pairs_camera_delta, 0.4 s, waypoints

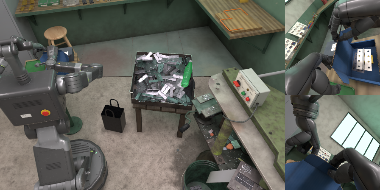R -681 -333 1674, -14 -18 97, -13 -97 -20, 0, tips 15 41 124, 24 52 124, 6 52 125, -10 41 57, -22 41 52. L -787 -304 1713, 1 64 77, -65 58 -48, 52, tips 15 -13 124, 24 -80 125, 7 -80 125, -10 -40 66, -22 -39 59. Base. Camera 2017, -2 -67 -74

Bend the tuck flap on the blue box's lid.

R: position x=+2 y=+12 z=+2 rotation rx=+13.0 ry=-2.2 rz=+1.7 grip=+1 thumb thumb_x=+4 thumb_y=+28 thumb_z=-14 index index_x=-3 index_y=-12 index_z=-6 middle middle_x=-1 middle_y=-15 middle_z=-8 ring ring_x=-1 ring_y=+1 ring_z=-2 little little_x=+0 little_y=+0 little_z=-1 | L: position x=+0 y=+0 z=+0 grip=+1 thumb thumb_x=+0 thumb_y=+0 thumb_z=+0 index index_x=+0 index_y=+0 index_z=+0 middle middle_x=+0 middle_y=+0 middle_z=+0 ring ring_x=+0 ring_y=+0 ring_z=-1 little little_x=+0 little_y=-1 little_z=+0 | base forward=+0 left=+0 turn_left=+0.0
